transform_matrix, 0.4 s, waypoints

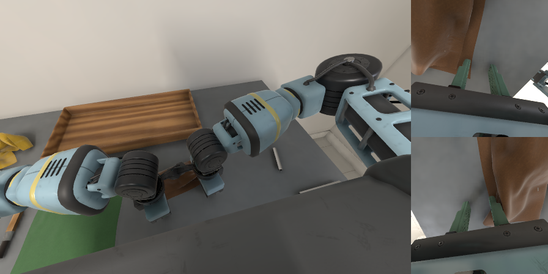R 336 -65 16, -1 1 -100, 98 20 0, 37. L 312 73 17, -1 0 -100, -98 -20 1, 36. Base. Head -14 52. Camera 161 -19 499, 60 -15 -78, -25 -97 0
right matrix: -0.198 0.980 -0.005 0.336 0.980 0.198 0.005 -0.065 0.006 -0.004 -1.000 0.016; gripper: 0.037
left matrix: 0.198 -0.980 -0.009 0.312 -0.980 -0.198 -0.001 0.073 -0.001 0.009 -1.000 0.017; gripper: 0.036
base: 0.000 0.000 0.000
head: -0.250 0.901

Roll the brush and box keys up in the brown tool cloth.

right matrix: -0.183 0.983 -0.007 0.347 0.983 0.183 0.008 -0.063 0.009 -0.005 -1.000 0.016
left matrix: 0.189 -0.982 -0.011 0.320 -0.982 -0.189 -0.002 0.074 0.000 0.011 -1.000 0.017
base: -0.001 0.000 0.000
head: -0.243 0.899
